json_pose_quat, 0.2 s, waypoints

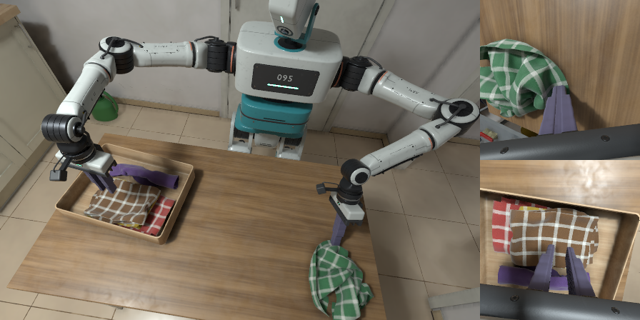R 507 -491 129, 0 0 -100, -12 -99 0, 21. L 523 246 17, 47 7 -88, -87 -14 -47, 0. Base. Camera 829 -77 800, -59 -3 -80, -14 99 6
{"right": {"position": [0.507, -0.491, 0.129], "rotation": [0.001, 0.998, -0.060, -0.001], "gripper": 0.021}, "left": {"position": [0.523, 0.246, 0.017], "rotation": [0.184, -0.736, 0.631, -0.161], "gripper": 0.000}, "base": [0.000, 0.000, 0.000]}

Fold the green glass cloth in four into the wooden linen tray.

{"right": {"rotation": [0.003, 0.998, -0.061, 0.002]}, "left": {"position": [0.509, 0.243, 0.015], "rotation": [0.182, -0.737, 0.632, -0.159]}}
